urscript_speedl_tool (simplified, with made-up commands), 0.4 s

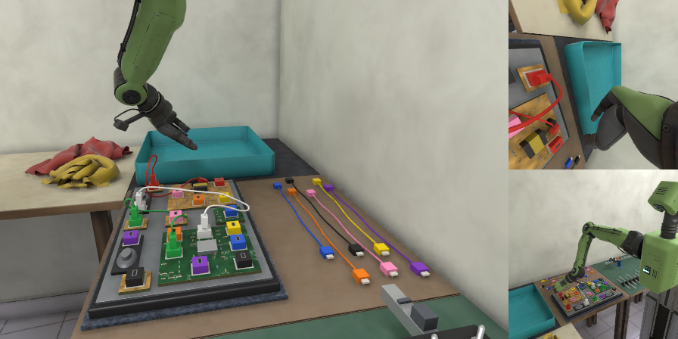R -168 222 854, 73 68 11, -34 21 92, 16, tips 15 25 125, 15 69 126, 6 43 74, -10 40 66. Base. Camera 359, 0 32 95, 100 1 0

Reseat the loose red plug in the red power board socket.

speedl(in_tool([0.056, 0.013, 0.056, -0.19, 0.43, -0.03]), a=5)
rq_move(213)
set_thumb([0.000, 0.000, 0.000])
set_index([0.000, 0.000, 0.000])
set_middle([0.000, 0.000, 0.000])
set_ring([0.000, 0.000, 0.000])
set_base([0.000, 0.000, 0.000])
